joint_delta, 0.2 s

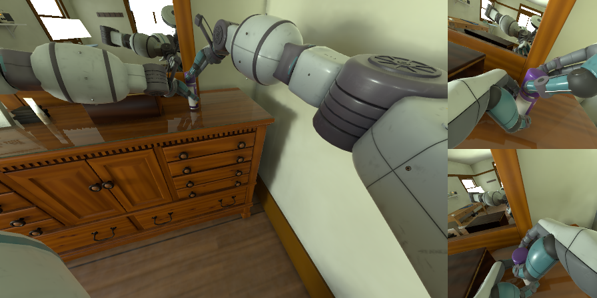R joints 133 -16 -83 44 101 -43 48, 820 523 1089, -29 65 -70, 91 42 1, 40, tips 23 26 153, 30 87 155, 6 86 154. L joints 3 106 26 111 40 -49 142, 815 528 992, 71 -30 -64, -40 -92 -1, 40, tips 22 -27 153, 29 -87 155, 5 -88 155. Torso joints 292. Camera 249 40 1252, 68 37 -63, 48 -88 0

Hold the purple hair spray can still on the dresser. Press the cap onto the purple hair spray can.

R500495502492502495497485t502532491i499479494m500490497 L498501500499498501503485t502470492i500520495m501511497
